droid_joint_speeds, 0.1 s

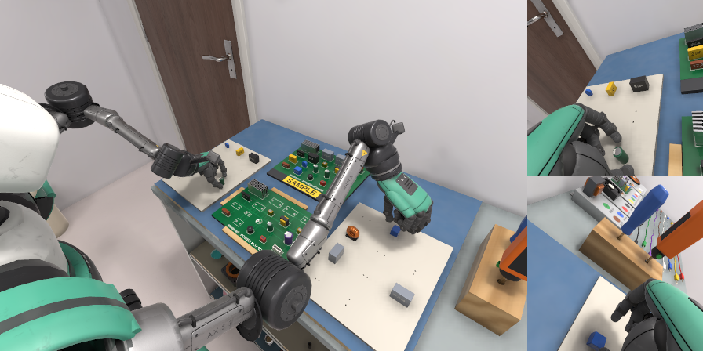R joints 75 9 -9 60 -27 -115 76, 666 -351 66, -1 1 -100, -1 -100 -1, 21, tips 15 21 124, 15 71 125, 7 44 74, -10 40 66, -21 39 59. L joints 118 43 -110 127 46 -91 127, 521 121 40, 22 -8 -97, -81 -58 -13, 16, tips 20 -28 125, 21 -74 126, 6 -44 74, -10 -40 66, -21 -39 59. Torso joints 136. Base. Camera 216 -425 551, 51 57 -64, 69 -72 -10

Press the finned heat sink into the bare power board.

[0.00, 0.00, 0.00, 0.00, 0.00, 0.00, 0.00, 0.78, 0.000, 0.000, 0.000, 0.000, 0.000, 0.000, 0.000, 0.000, 0.000, 0.000, 0.000, 0.000, 0.000, 0.000, 0.000, 0.04, 0.14, -0.01, 0.04, -0.01, 0.24, -0.34, 0.84, -0.019, -0.001, 0.000, -0.030, 0.024, 0.001, 0.000, 0.000, 0.000, 0.000, 0.000, 0.000, 0.000, 0.000, 0.000, 0.000, 0.000, 0.000, 0.00]
